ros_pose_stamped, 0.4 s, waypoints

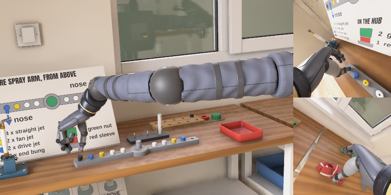R 559 -155 1052, 0 0 -100, 100 0 0, 96, tips 15 -12 123, 21 106 124, 4 106 125, -13 107 122, -28 104 102. L 432 795 859, 0 0 -100, -30 -95 0, 22, tips 15 -28 125, 24 -65 125, 6 -65 125, -10 -40 66, -21 -39 60. Base. Camera -806 761 1314, 96 -16 -24, -18 -98 -6
right_pose: {position: {x: 0.5588, y: -0.1545, z: 1.0516}, orientation: {x: -0.707, y: -0.707, z: 0.001, w: 0.000}}
right_gripper: {position: 0.0960}
right_thumb: {thumb_x: 0.0150, thumb_y: -0.0120, thumb_z: 0.1231}
right_index: {index_x: 0.0211, index_y: 0.1056, index_z: 0.1242}
right_middle: {middle_x: 0.0040, middle_y: 0.1063, middle_z: 0.1253}
right_ring: {ring_x: -0.0125, ring_y: 0.1067, ring_z: 0.1216}
right_little: {little_x: -0.0281, little_y: 0.1044, little_z: 0.1022}
left_pose: {position: {x: 0.4322, y: 0.7950, z: 0.8590}, orientation: {x: -0.988, y: 0.153, z: -0.002, w: 0.000}}
left_gripper: {position: 0.0218}
left_thumb: {thumb_x: 0.0149, thumb_y: -0.0284, thumb_z: 0.1249}
left_index: {index_x: 0.0241, index_y: -0.0652, index_z: 0.1250}
left_middle: {middle_x: 0.0065, middle_y: -0.0653, middle_z: 0.1253}
left_ring: {ring_x: -0.0097, ring_y: -0.0405, ring_z: 0.0662}
left_little: {little_x: -0.0212, little_y: -0.0391, little_z: 0.0598}
base: {forward: 0.0000, left: 0.0000, turn_left: 0.000}

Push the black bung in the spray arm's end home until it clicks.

right_pose: {position: {x: 0.5586, y: -0.1548, z: 1.0516}, orientation: {x: -0.707, y: -0.707, z: 0.000, w: 0.000}}
left_pose: {position: {x: 0.4315, y: 0.7831, z: 0.8600}, orientation: {x: -0.988, y: 0.153, z: -0.002, w: 0.000}}
left_gripper: {position: 0.0220}
left_thumb: {thumb_x: 0.0156, thumb_y: -0.0280, thumb_z: 0.1248}
left_index: {index_x: 0.0241, index_y: -0.0653, index_z: 0.1249}
left_middle: {middle_x: 0.0065, middle_y: -0.0649, middle_z: 0.1249}
left_ring: {ring_x: -0.0097, ring_y: -0.0404, ring_z: 0.0663}
left_little: {little_x: -0.0210, little_y: -0.0392, little_z: 0.0599}
base: {forward: 0.0001, left: 0.0000, turn_left: 0.000}
